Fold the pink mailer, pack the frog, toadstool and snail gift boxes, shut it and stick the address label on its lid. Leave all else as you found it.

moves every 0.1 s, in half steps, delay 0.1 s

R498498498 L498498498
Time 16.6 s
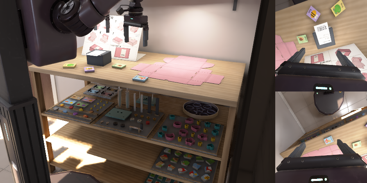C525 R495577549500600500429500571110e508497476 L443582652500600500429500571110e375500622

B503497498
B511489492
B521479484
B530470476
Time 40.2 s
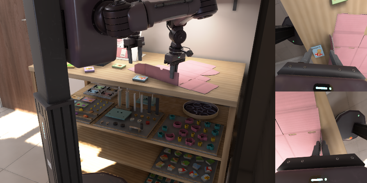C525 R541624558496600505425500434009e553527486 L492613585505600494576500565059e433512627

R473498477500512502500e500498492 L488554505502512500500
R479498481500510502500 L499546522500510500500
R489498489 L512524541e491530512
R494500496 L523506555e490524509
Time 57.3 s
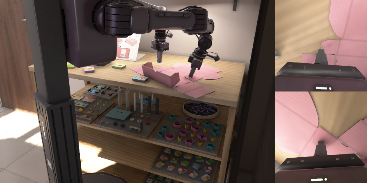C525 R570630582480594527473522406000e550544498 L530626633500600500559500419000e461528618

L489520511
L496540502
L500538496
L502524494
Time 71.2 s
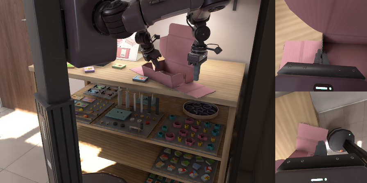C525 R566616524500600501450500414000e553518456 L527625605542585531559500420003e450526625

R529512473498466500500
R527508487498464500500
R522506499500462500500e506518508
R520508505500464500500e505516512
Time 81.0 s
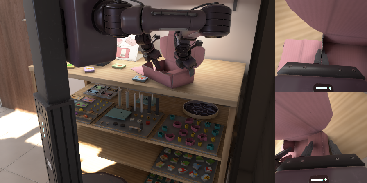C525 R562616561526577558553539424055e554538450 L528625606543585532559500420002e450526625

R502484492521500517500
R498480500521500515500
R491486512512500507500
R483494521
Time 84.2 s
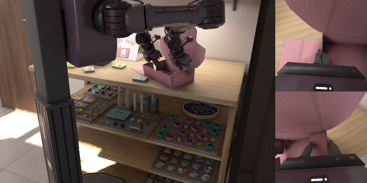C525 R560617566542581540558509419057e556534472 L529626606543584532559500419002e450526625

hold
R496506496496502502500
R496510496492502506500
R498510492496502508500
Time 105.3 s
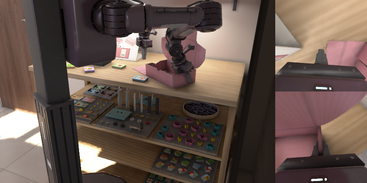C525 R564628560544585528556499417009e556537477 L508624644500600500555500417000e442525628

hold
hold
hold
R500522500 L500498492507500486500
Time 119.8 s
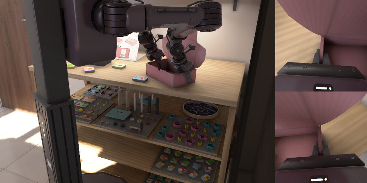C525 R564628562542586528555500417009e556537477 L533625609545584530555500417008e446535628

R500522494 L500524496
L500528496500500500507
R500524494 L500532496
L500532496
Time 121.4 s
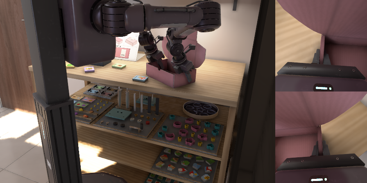C525 R564628562542586528555500417009e556537478 L533628609544585530556500417009e447536627

R500498494 L502498498
R500488494 L502488498
R500482494 L500484498
R496486496 L496486496
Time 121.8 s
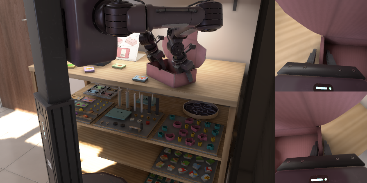C525 R565627561543586528556499417031e556536476 L534626609545584530555500417032e446535628

R496492498500500496500 L494492498502500500500
R500494498496500492500 L496496504506500504500
R502494498493500486500 L498496508514500509500
R504496494485500481500 L494498508519500513500
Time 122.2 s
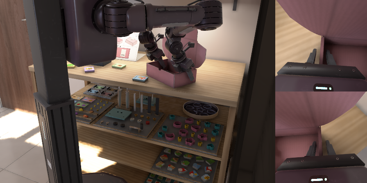C525 R564625561548584525556493417032e555535479 L533625609542584534555506417032e449534626

R504500490479500483500 L492500508523500515500
R502508492487500489500 L494508508516500509500
R500518494 L494518504
R498524494 L494524502
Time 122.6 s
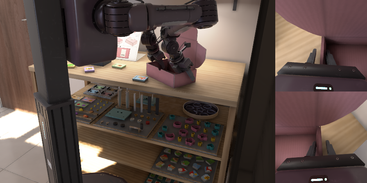C525 R566626559555582518555481418032e554536486 L532626611537582543554519418032e455534623

R498528496 L496524500
R498532496 L496528500
R500534498500500496500 L498530500502500500500
R500534498498500494500 L498532500506500498500e514512493
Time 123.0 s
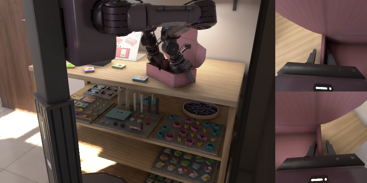C525 R565628559553583516555481419032e554537487 L532628611535584542554519418032e456535623

R502536498 L500532500508500498500
R502534500502500490500
L500530502
hold
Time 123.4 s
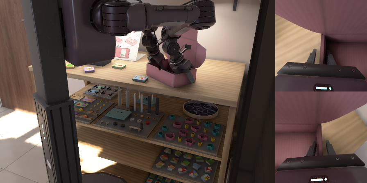C525 R565629559551585515556480419032e554537488 L532629611533585541553520417032e457535622

hold
hold
R496500502512502491500 L502504496505498488500
R486468501520502497500 L500480490499498484500
R468438490524502499500 L491454482493498480500
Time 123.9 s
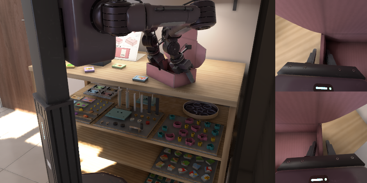C525 R564628560549585518556485419032e555536483 L532628610534586539553517417032e454535623

R453418478524502503500e509466444 L479434475487498479500
R452422458514502509500e505464440 L468430468489500483500
R463436440503500512500e501464434 L463438470493500490500
R482458419493498518500e494454420 L475456479494500496500
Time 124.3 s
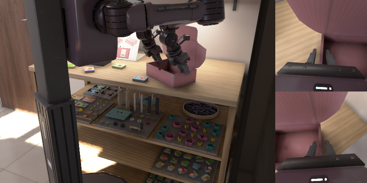C525 R555612553545585528556498417032e556528469 L527615605544584532555503416032e443529629

R497476400485498525500e489466405 L487474487496500498500
R501480392481498527500e483472401 L494488494
R497478390481498527500e474472409 L496496498
R495476390481498527500e468476412 L496500498
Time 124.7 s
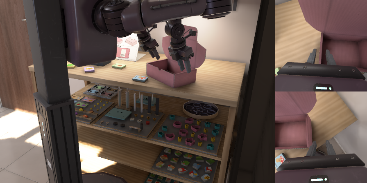C525 R554606531529594519557499418032e552520447 L524610602546584530555500416032e440528629

R495476392481498527500e466482420
R497476396481498527500e469494436
R497478406483498525500e471494446
R497484430487498519500e478490467
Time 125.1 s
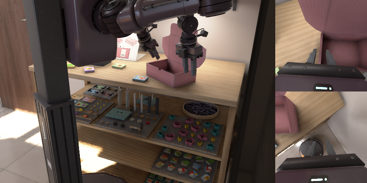C525 R554600508509599506558499419032e544518431 L524610602546584530555500416032e441527629

R498490456491500514500
R497494478
hold
R496498500498500500500
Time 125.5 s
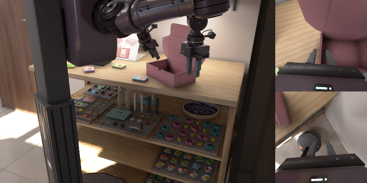C525 R554599499501600501559500419032e542518427 L524610602545584530555500416032e441528629

hold
hold
R498500500
hold
L496500500
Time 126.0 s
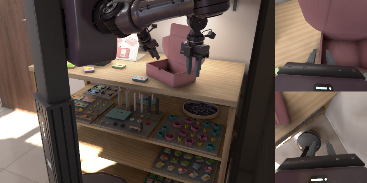C525 R553599500501600500559499419032e542518428 L524610602545584530555500416032e441528629

L494500502
hold
hold
hold
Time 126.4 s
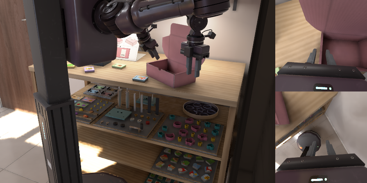C525 R553599500501600500559499419032e542518428 L524610603546584530555500416032e440528629

B496502498
B486508492
B476514485
B473516483
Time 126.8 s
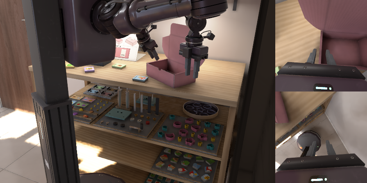C525 R548599496501600500557500418032e534518424 L521610600546584529553500415032e437528629

B480512487
hold
hold
hold
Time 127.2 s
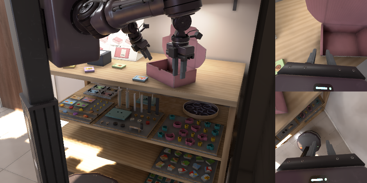C525 R540598493502600500555499416032e526518422 L515610597547584528551500414032e434528628

hold
hold
hold
hold
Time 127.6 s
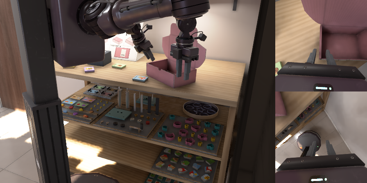C525 R541598493501600500555500416032e526518422 L516610597547584528551500414032e434528628

hold
hold
hold
L478498505498496500540
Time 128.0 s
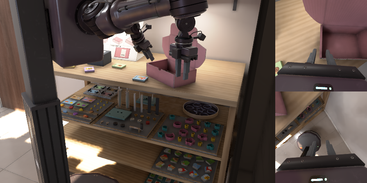C525 R541599493501600500555499416032e526518422 L516610597547584528551500414032e434528628

L455498512496490502540
L427502520492484506540
L407506527488480507540
L396506531488478507540
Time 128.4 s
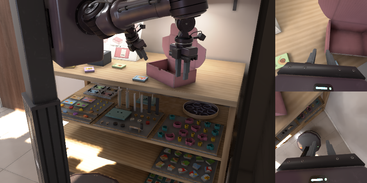C525 R541599493501600500555500416032e526518422 L502611601541587527560497420045e422528632

L394506531488476507540
L394506531488476507535
L394506531488476507500
L394504529488476507500
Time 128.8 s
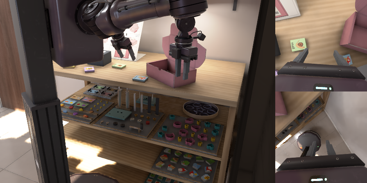C525 R541599493501600500555499416032e526518422 L478612609531592525574493433094e399532634

L394504529488478509500
L394506529488478509500
L396506529488476507500
L396504529488476507500
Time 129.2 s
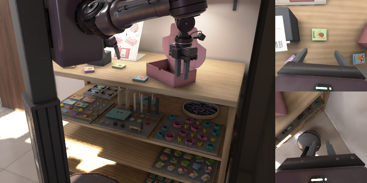C525 R541599493501600500555499416032e526518422 L455613615522595521585492448094e373537626

L394504529488476509500
L397506527488476509500
L397506527488476507500e423506428
L397504527488476507500e433486429
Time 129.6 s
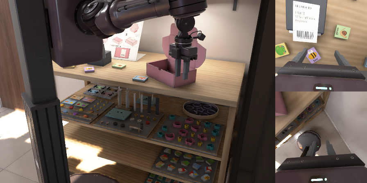C525 R541599493501600500555499416032e526518422 L432615622513598514594493465094e351541610

L395504527488478509500e443472433
Re500494502 L396504529488478507500e457456440
L399504527488476507500e472442449
L401502525490478509500e480436457
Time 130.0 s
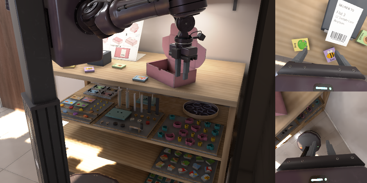C525 R541599493501600500555499416032e526518422 L409616628505600506599496483094e340531595

L411502524492480508500e493436470
L433502517494484506500e503446484
L457500510496490504500e506462494
L480500505e504482498
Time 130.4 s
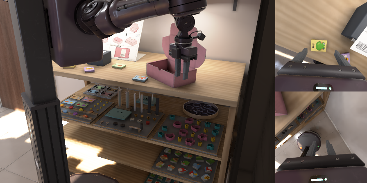C525 R541599493501600500555499416032e526517422 L394616633500600500600500495094e340519591

hold
hold
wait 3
L500498496
hold
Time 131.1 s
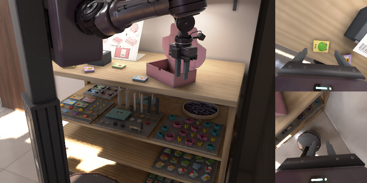C525 R541598493501600500555499416032e526517422 L393616633500600500600500496094e340519590

hold
hold
L498524492
L497550488
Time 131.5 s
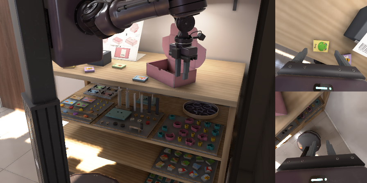C525 R541599493501600500555499416032e526517422 L393618632500600500600500496094e340519591

L494560490
L496560494
L498544496
L498526496
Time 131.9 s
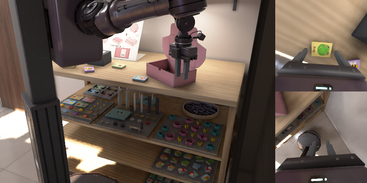C525 R541598493501600500555499416032e526518422 L393631631500600500600500496094e342520596

L498510498
hold
hold
L500498498498500500495
hold
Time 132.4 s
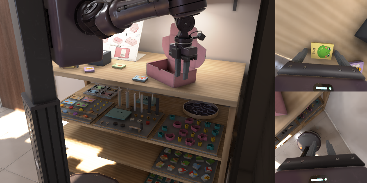C525 R541599493501600500555499416032e526518422 L393632631500600500600500496094e343521596

hold
L498500498
L498500498502500500495
L498498498
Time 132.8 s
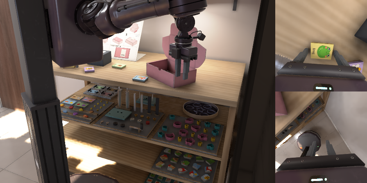C525 R541599493501600500555499416032e526518422 L393633631500600499600500496084e343521596

L500498498500500500495
L500498498
L498498498500500498495
hold
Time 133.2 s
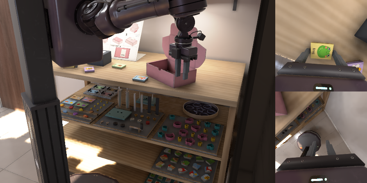C525 R541599493501600500555499416032e526518422 L393632631500600500600500496074e343521596

L500500498500500500495
L500500498
L500500498500500500495
hold
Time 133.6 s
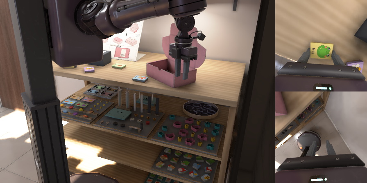C525 R541598493501600500555499416032e526517422 L393632631500600500600500496069e343521596

L498498498500500500495
hold
L498500498500500500505
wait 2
L500480498e494502492
L500458498e489498481
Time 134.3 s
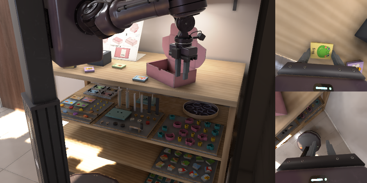C525 R541599493501600500555499416032e526517422 L393632631500600499600500496068e342521595

L506432498e487494475
L516418495498498498500e493488480
L547428486494492494500e510480504
L577448480492488492500e522482531
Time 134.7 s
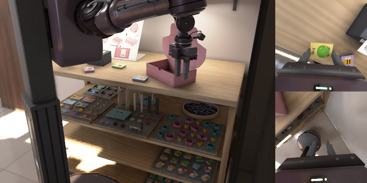C525 R541598493501600500555499416032e526517422 L396617630502600499600498497068e341518591

L595462477491486490500e526498545
L601466477491484488500e528512549
L603466475491484488500e530512552
L599466475489486487500e533520554
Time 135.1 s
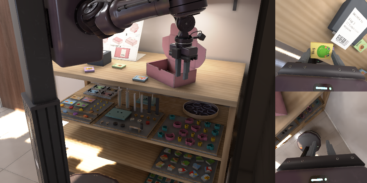C525 R541599493501600500555499416032e526517422 L418608625510599493599491509068e347518602

L601466475489486487500e535536558
L603468475491484488500e541548560
L601472473494484490500e553556563
L593478473498486494500e563554563
